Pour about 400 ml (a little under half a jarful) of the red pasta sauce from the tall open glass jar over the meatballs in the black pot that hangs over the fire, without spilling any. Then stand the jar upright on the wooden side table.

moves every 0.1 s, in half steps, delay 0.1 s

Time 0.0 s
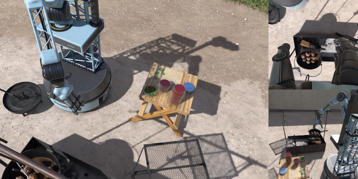C556 R424780413500600500591500459152t500408676i530590678m500590678r470590678e395636496

hold
R500496500
R500486500e500486500
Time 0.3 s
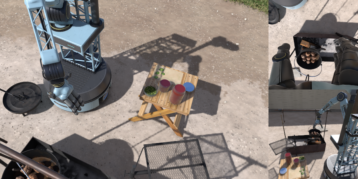C556 R424780413500600500591500459152t500408676i530590678m500590678r470590678e395636496

R500472500e500472500
R499460502e500460500
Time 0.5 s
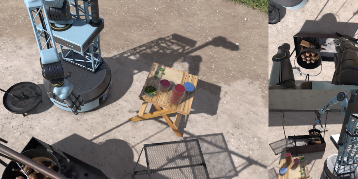C556 R424778413500600500591500459152t500408676i530590678m500590678r470590678e395635496

R499452502e500456503
R500448500e499454504
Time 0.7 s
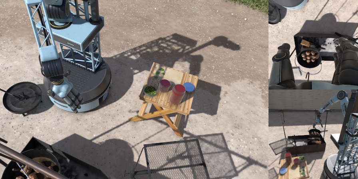C556 R424774413500600500591500459152t500408676i530590678m500590678r470590678e395631496

R500450500e499456504
R498458499e500458500
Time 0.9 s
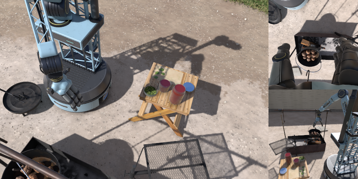C556 R424767413500600499591500459152t500408676i530590678m500590678r470590678e395623497

R500460500e500458497
R500456500e500456500
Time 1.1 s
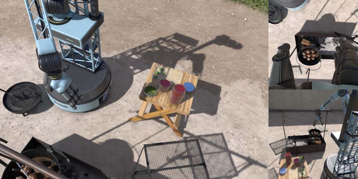C556 R423763413500600499591500459152t500408676i530590678m500590678r470590678e395621497

R499456502e500456500
R500458500e500458500
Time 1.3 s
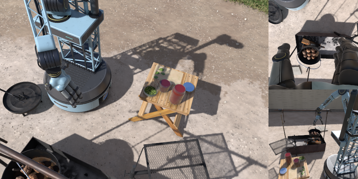C556 R424759413500600500591500459152t500408676i530590678m500590678r470590678e395617497

R500460500e500460497
R500456500e500458500
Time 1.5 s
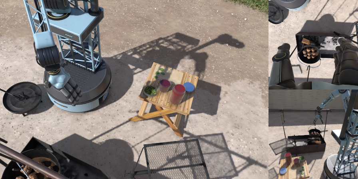C556 R424754413500600500591500459152t500408676i530590678m500590678r470590678e395612497

R499456502e500456500
R500458500e500456500
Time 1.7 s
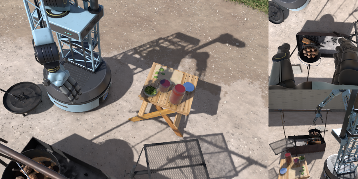C556 R424749413500600500591500459152t500408676i530590678m500590678r470590678e395607497

R500464500e501460496
R500472500e501466493
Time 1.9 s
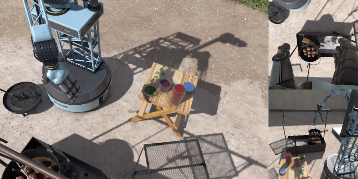C556 R424745413500600499591500459152t500408676i530590678m500590678r470590678e395603497

Re499480494
hold
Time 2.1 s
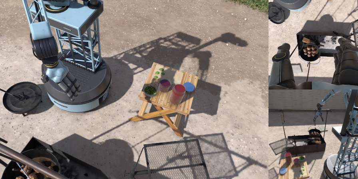C556 R424743413500600500591500459152t500408676i530590678m500590678r470590678e395598496

hold
hold
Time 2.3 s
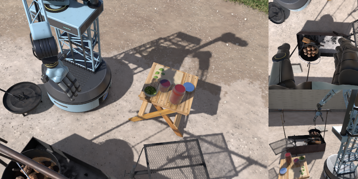C556 R424743413500600500591500459152t500408676i530590678m500590678r470590678e395598496

hold
R510508503501502498500t500501500i500499500m500499500r500499500
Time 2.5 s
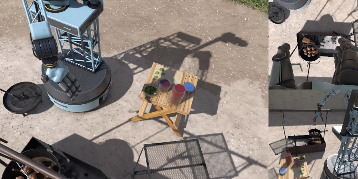C556 R424743413500600500591500459152t500408676i530590678m500590678r470590678e395598496

R523522506505502497500t500504500i500496500m500496500r500496500
R540538511508504493500t500507500i500493500m500493500r500493500
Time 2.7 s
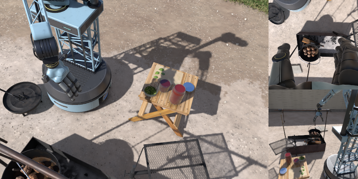C556 R425744413501600500591499458152t500408676i530589678m500589678r470589678e395599495

R554548512510504490500t500509500i500491500m500491500r500491500
R568558517513506487500t500510499i500490499m500490499r500490499
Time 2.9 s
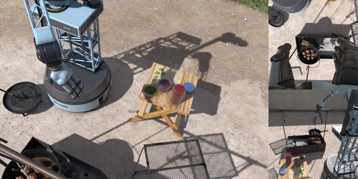C556 R430749414504600504590498457147t500413676i530584679m500584679r470584679e396601492

R576564519515506487500t500509499i500490499m500490499r500490499
R581568520515508487500t500507500i500490500m500490500r500490500
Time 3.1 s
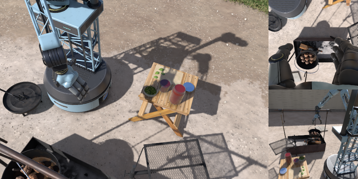C556 R437755417508599509589497455134t500420676i530577678m500577678r470577678e397604487

R584566523517508485500t500506500i500490500m500490500r500490500
R584564523515508484500t500507500i500495500m500495500r500495500
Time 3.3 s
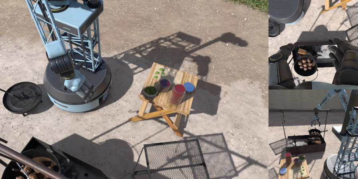C556 R446762419513598515588496452124t500424676i530571678m500571678r470571678e398609480

R585562521515508484500t500507500i500495500m500495500r500495500
R587560522517508485500t500508499i500495500m500495500r500495500
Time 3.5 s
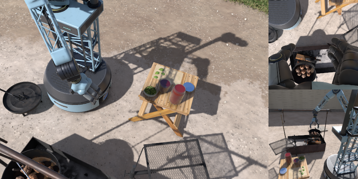C556 R455769422518596520586494449116t500428676i530567678m500567678r470567678e399615474

R588560521517508485500t500499500i500498500m500498500r500498500
R588560521515508484500t500509501i500492500m500492500r500492500
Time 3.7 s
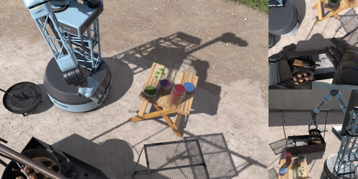C556 R465776424523594526584494446109t500432676i530564678m500564678r470564678e401622467

R590556522515508484500t500499500i500498500m500498500r500498500
R590554522515508484500t500503499
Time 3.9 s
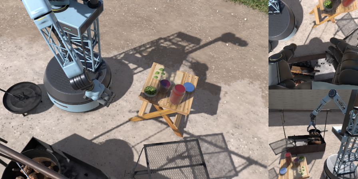C556 R474782427529591531582493444104t500433677i530561678m500561678r470561678e402629461

R592554522515508484500t500504499i500499500m500499500r500499500
R591554520515508484500t500503499i500501500m500501500r500501500
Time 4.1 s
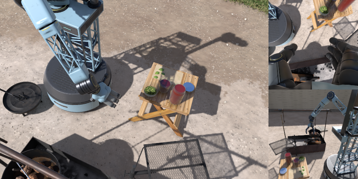C556 R484788429534587535580492441104t500434676i530561678m500561678r470561678e404637456

R592552522515508484500t500501500
R592550522516510482500e519586459
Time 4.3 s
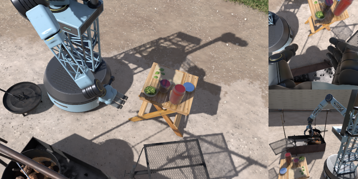C556 R494793432539583539579492439101t500436676i530561678m500561678r470561678e406645451

R595548521516510482500e521588463
R595548521517510485500e520594465
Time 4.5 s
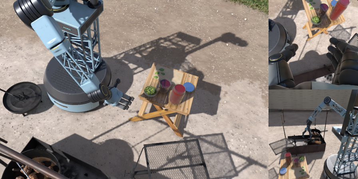C556 R504798435545578543576492436102t500436676i530561678m500561678r470561678e409654446

R595546521517510485500e517598468
R596546520516510482500e519602472
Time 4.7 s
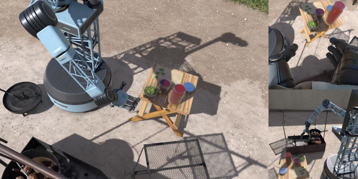C556 R515803437550573547574493433103t500436676i530561678m500561678r470561678e412664443

R598544521516510482500
R598544521516510482500
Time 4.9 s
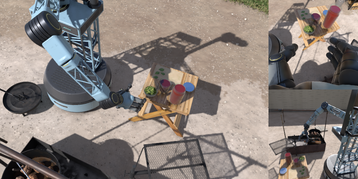C556 R525808439555567550571493430103t500436676i530561678m500561678r470561678e415675440

R598542521516510482500
R599542519519510482500
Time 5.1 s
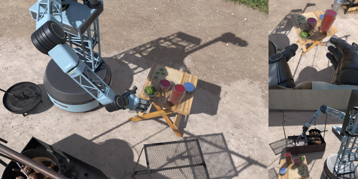C556 R536812442560560552569494428103t500436676i530561678m500561678r470561678e418686438

R599540519519512482500
R599540519518512481500
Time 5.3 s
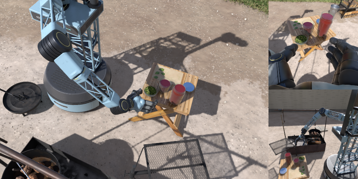C556 R546817444565552555566496425103t500436676i530561678m500561678r470561678e422698438

R598538518516512482500
R589536516517510485500
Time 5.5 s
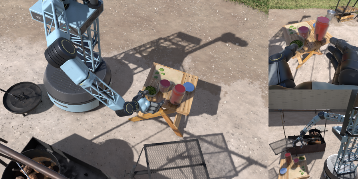C556 R557821447570544556563497423103t500436676i530561678m500561678r470561678e427710438

R579532513514510485500
R558522510510508487500
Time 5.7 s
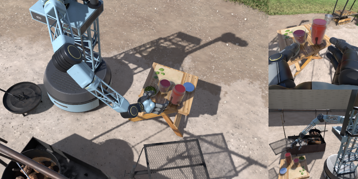C556 R566824449573538556561499421103t500436676i530561678m500561678r470561678e432721441

R539514508507506491500
R520506503
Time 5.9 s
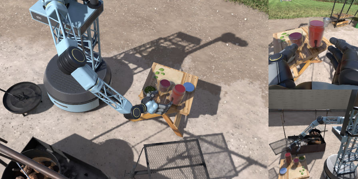C556 R572826450576533556559500420103t500436676i530562678m500561678r470561678e436729443

hold
R501498498
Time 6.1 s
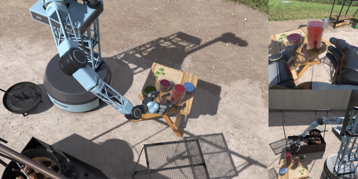C556 R573827450577531556559500419103t500436676i530562678m500561678r470561678e437732444

R498498499500502500500
hold
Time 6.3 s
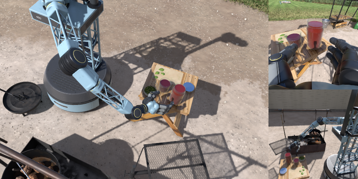C556 R574827450577531555558500419103t500436676i530562678m500561678r470561678e437732444

R500498500
hold
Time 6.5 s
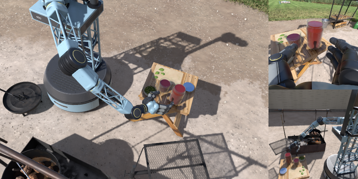C556 R573827450577531555558500418103t500436676i530561678m500561678r470561678e436732444

hold
Re507496501
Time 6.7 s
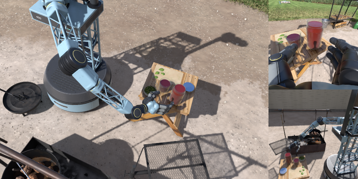C556 R574827450577531555558500418103t500436676i530562678m500561678r470561678e437732444

Re523480503
Re532472505
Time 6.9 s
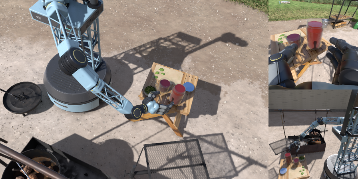C556 R574827450577531555558500419103t500436676i530562678m500561678r470561678e437732444

Re535468507
Re532472507
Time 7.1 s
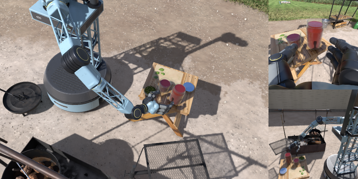C556 R574827450577531555558500419103t500436676i530562678m500561678r470561678e440729445

Re534474509
Re537474511
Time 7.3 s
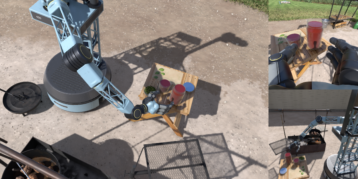C556 R573827450577531555558500418103t500436676i530562678m500561678r470561678e444726446

R500498500e543474513
Re542476515
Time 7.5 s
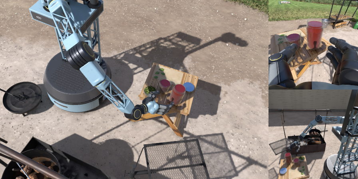C556 R573827450577531555558500419103t500436676i530562678m500561678r470561678e447723447

R500500500500500500500e538478517
Re539480518
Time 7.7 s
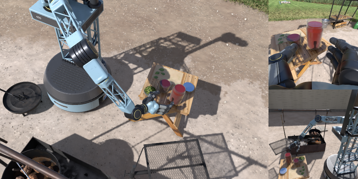C556 R573827450577531555558500419103t500436676i530562678m500561678r470561678e453719450

R500498500e542480520
Re541480522
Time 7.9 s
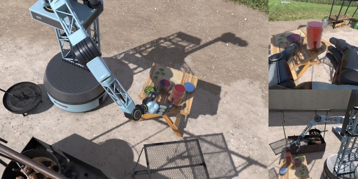C556 R573827450577531555558500419103t500436676i530562678m500561678r470561678e455718451

Re541486522
R506502502e538494522
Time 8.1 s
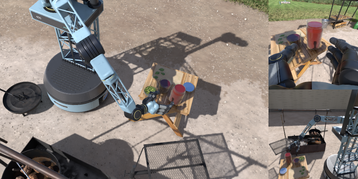C556 R573827450577531555558500419103t500436676i530561678m500561678r470561678e462715454

R515506507
R526514515
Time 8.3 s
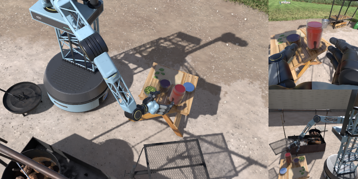C556 R574827450577531555558500419103t500436676i530562678m500561678r470561678e464715455

R541520522
R554524532
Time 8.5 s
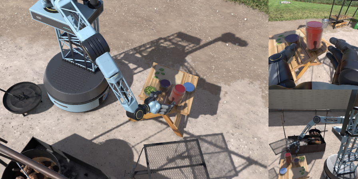C556 R577829452577531556558501419103t500436676i530562678m500561678r470561678e466717457

R563526539
R565528543
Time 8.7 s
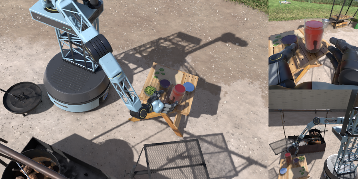C556 R584832455577531556559501419103t500436676i530562678m500561678r470561678e469721460

R562526541e536538538
R554520535e531532535
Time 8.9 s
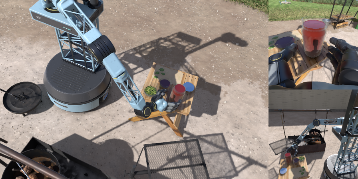C556 R591835460577531556559501419103t500436676i530562678m500561678r470561678e473726463

R542516530e527522531
R531512522e525516527
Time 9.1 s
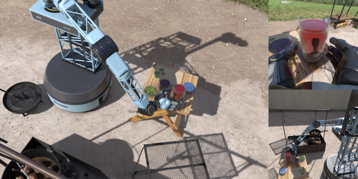C556 R596837464577531556558501419103t500436676i530562678m500562678r470561678e476730467

R522508517e523512523
R516504512e515506517
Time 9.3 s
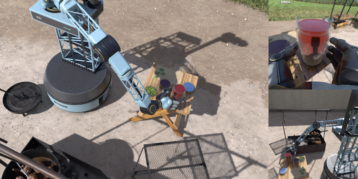C556 R599838466577531556558501419103t500436676i530562678m500561678r470561678e479732471

Re507500508
hold
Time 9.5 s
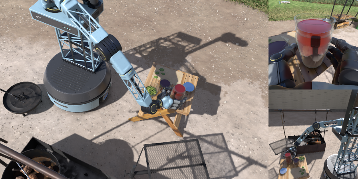C556 R600839467577531556558501419103t500436676i530562678m500561678r470561678e481733473

hold
hold
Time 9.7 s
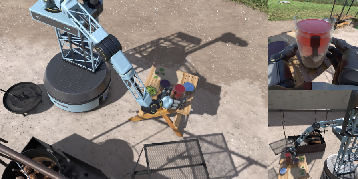C556 R600839467577531555558501419103t500436676i530562678m500561678r470561678e481733473

hold
Rt500504500i500497500m500497500r500497500
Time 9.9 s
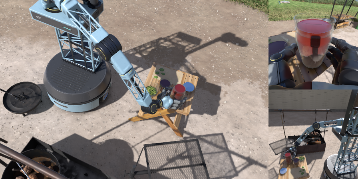C556 R600839467577531555558501419103t500436676i530562678m500561678r470561678e481733473

Rt500506500i500495500m500495500r500495500
Rt500505500i500495500m500495500r500495500
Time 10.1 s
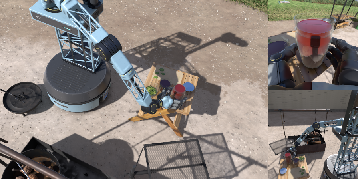C556 R600839467577531555558500419100t500437676i530560678m500560678r470560678e481733473

Ri500495500m500495500r500495500
Rt500502500i500495500m500495500r500495500
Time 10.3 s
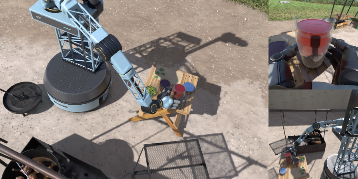C556 R600839467577531555558500419093t500440676i530556678m500556678r470556678e481733473

Rt500502500i500495500m500495500r500495500
Rt500503500i500495500m500495500r500495500
